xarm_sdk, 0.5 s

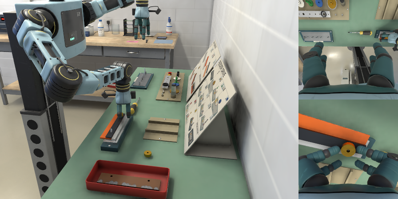R 358 -105 44, 1 0 -100, -28 96 0, 31, tips 19 -24 109, 19 24 109, -19 23 109, -19 -23 109. L 381 200 355, 0 0 -100, 0 -100 0, 112, tips 19 66 131, 19 -66 131, -19 -66 131, -19 66 131. Base. Camera 638 -1050 577, -16 90 -41, 98 18 0
right.set_servo_cartesian([357.8, -104.5, 43.7, -179.9, 0.3, -163.8])
right.set_gripper_position(237)
right.move_thumb(18.6, -23.6, 109.2)
right.move_index(18.6, 23.8, 109.5)
right.move_middle(-18.6, 22.6, 108.7)
right.move_ring(-18.6, -22.8, 108.7)
left.set_servo_cartesian([381.1, 199.5, 354.8, 180.0, 0.1, 0.0])
left.set_gripper_position(850)
left.move_thumb(18.6, 66.1, 131.0)
left.move_index(18.6, -66.1, 131.1)
left.move_middle(-18.6, -66.1, 131.1)
left.move_ring(-18.6, 66.1, 131.0)
base.move(0.0, 0.0, 0.0)

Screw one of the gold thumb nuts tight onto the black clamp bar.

right.set_servo_cartesian([342.2, -90.2, 43.4, -180.0, 0.2, -97.8])
right.set_gripper_position(239)
right.move_index(18.6, 24.1, 109.4)
right.move_middle(-18.6, 23.0, 109.0)
right.move_ring(-18.6, -23.2, 108.9)
left.set_servo_cartesian([381.2, 199.5, 354.7, 179.9, 0.1, 0.0])
base.move(0.1, 0.0, 0.0)
